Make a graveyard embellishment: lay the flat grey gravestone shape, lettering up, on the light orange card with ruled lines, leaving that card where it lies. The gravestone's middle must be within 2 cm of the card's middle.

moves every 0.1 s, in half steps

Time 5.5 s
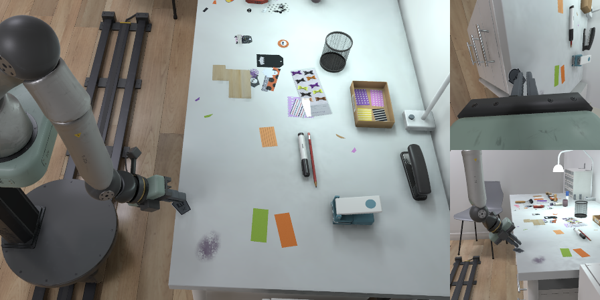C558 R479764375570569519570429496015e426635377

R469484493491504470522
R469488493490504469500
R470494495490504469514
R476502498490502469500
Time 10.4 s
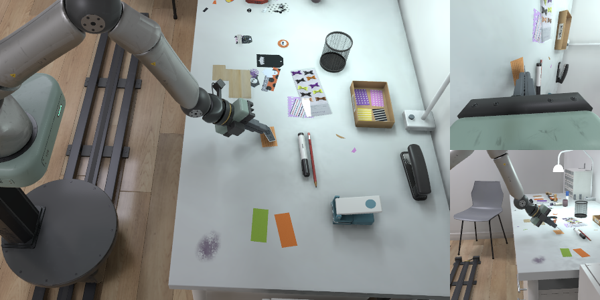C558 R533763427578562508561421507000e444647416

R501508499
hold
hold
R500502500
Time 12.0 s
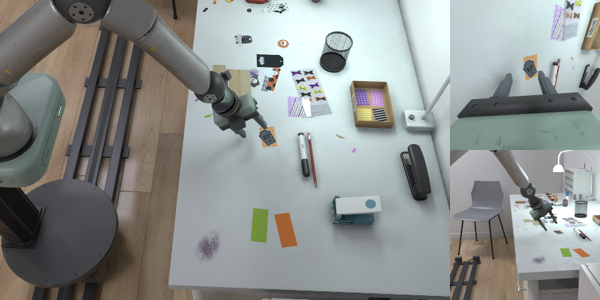C558 R526760426553585505584447509055e438640417

R470414498
R473418498500500500525
R479434498
R486452500
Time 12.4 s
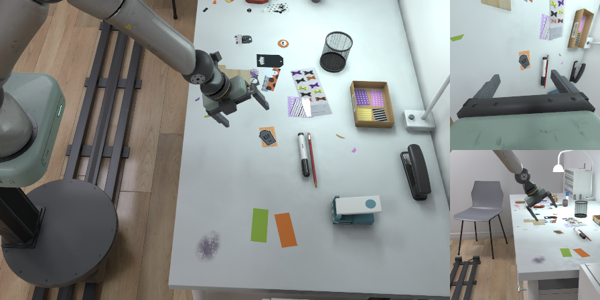C558 R520743426553585505584447509110e426628416

R494474500
hold
hold
hold
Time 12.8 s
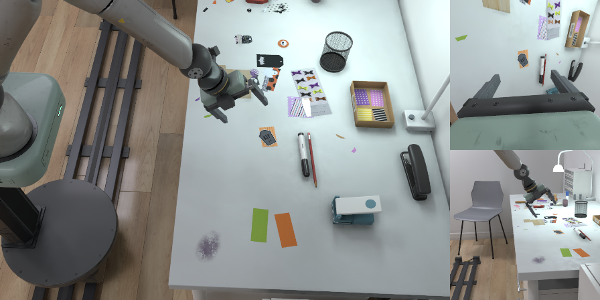C558 R519739426553585505584447509110e424627416

hold
hold
hold
hold
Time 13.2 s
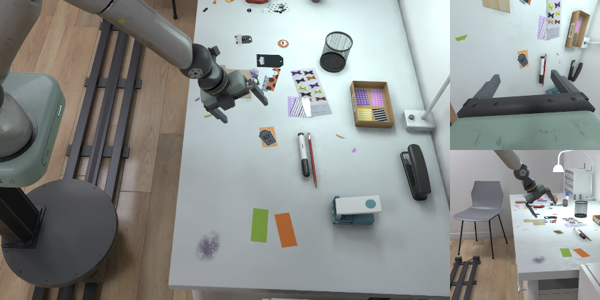C558 R519739426553585505584447509110e424627416

hold
hold
hold
hold
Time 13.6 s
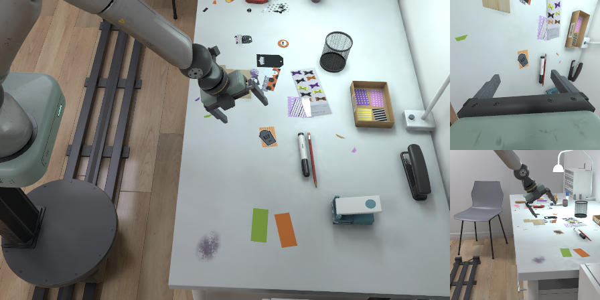C558 R520739426553585505584447509110e424627416

done
